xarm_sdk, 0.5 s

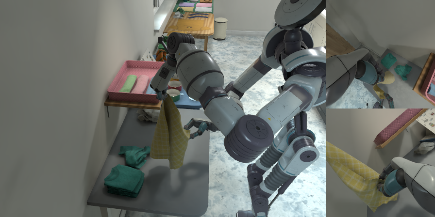R 512 172 973, 57 76 -32, 80 -60 3, 0, tips 21 51 151, 30 69 153, 6 70 153. L 624 245 1272, 0 -49 -87, -49 -77 42, 0, tips 21 -51 154, 30 -63 155, 5 -62 154. Base. Camera 456 1285 1892, 13 -82 -56, -99 -15 -1
right.set_servo_cartesian([512.1, 171.7, 972.7, 173.9, -71.5, 59.2])
right.set_gripper_position(0)
right.move_thumb(21.4, 51.3, 150.6)
right.move_index(29.9, 69.0, 152.9)
right.move_middle(5.6, 69.7, 152.6)
left.set_servo_cartesian([624.2, 244.9, 1271.9, 154.2, -13.8, -25.8])
left.set_gripper_position(0)
left.move_thumb(20.7, -51.2, 153.7)
left.move_index(29.9, -63.2, 155.1)
left.move_middle(5.5, -61.5, 153.6)
base.move(0.0, 0.0, 0.0)

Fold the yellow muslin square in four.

right.set_servo_cartesian([518.4, 151.3, 994.5, 170.7, -62.0, 71.4])
right.move_thumb(22.4, 53.5, 149.9)
right.move_index(29.8, 67.0, 152.2)
right.move_middle(5.5, 70.1, 152.5)
left.set_servo_cartesian([616.9, 286.2, 1272.4, 153.4, -11.5, -21.3])
left.move_thumb(22.0, -63.8, 149.4)
left.move_index(29.2, -53.4, 151.8)
left.move_middle(5.7, -59.8, 152.7)
base.move(0.1, 0.0, 0.0)
